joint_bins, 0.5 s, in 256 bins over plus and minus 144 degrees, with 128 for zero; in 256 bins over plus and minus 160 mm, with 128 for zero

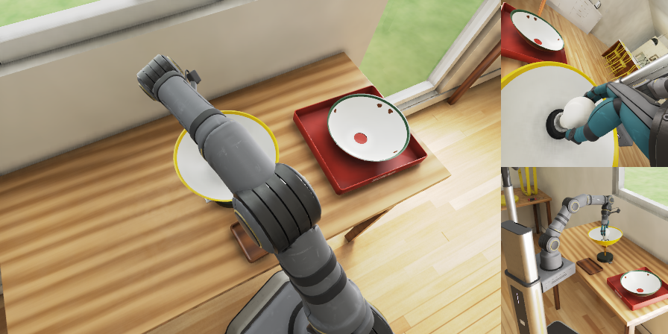R joints 3 38 -7 67 -14 108 149, 457 -113 208, 0 -1 -100, -94 -35 0, 55, tips 12 5 104, 20 73 106, 4 73 105. Torso joints 534. Base. Camera 180 107 797, 32 -34 -88, -71 -70 1

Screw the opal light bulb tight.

125 116 131 146 114 111 107 216 129 122 128 128 133 128 128 133 128 128 128 128 128
